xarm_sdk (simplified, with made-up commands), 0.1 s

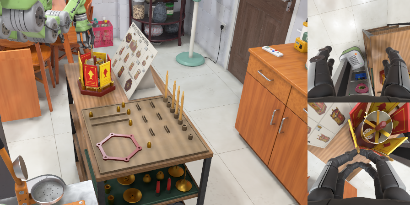R 497 215 200, 7 -20 -98, -86 -51 4, 1, tips 18 -9 147, 18 8 147, -18 6 145, -18 -5 145. L 373 468 169, 0 0 -100, 89 -46 0, 126, tips 18 74 147, 18 -74 147, -18 -74 147, -18 74 147. Base. Camera -231 -1422 1028, 49 67 -56, 82 -56 4
right.set_servo_cartesian([497.0, 215.3, 200.4, 177.6, -12.3, -58.8])
right.set_gripper_position(4)
right.move_thumb(18.1, -8.8, 146.7)
right.move_index(18.4, 7.8, 147.2)
right.move_middle(-18.4, 5.7, 145.2)
right.move_ring(-18.4, -5.0, 145.4)
left.set_servo_cartesian([373.3, 467.9, 168.5, -180.0, 0.3, 62.7])
left.set_gripper_position(850)
left.move_thumb(18.4, 74.0, 146.6)
left.move_index(18.4, -74.1, 146.5)
left.move_middle(-18.4, -74.1, 146.5)
left.move_ring(-18.4, 74.1, 146.5)
base.move(0.0, 0.0, 0.0)

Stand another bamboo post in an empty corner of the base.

right.set_servo_cartesian([496.8, 216.1, 193.1, 177.6, -12.2, -58.8])
right.set_gripper_position(0)
right.move_thumb(18.1, 4.5, 140.7)
right.move_index(18.4, -12.3, 137.2)
right.move_middle(-18.4, -9.5, 137.1)
right.move_ring(-18.4, 10.3, 137.2)
left.set_servo_cartesian([373.1, 467.9, 168.7, -179.9, 0.3, 62.7])
base.move(0.1, 0.0, 0.0)
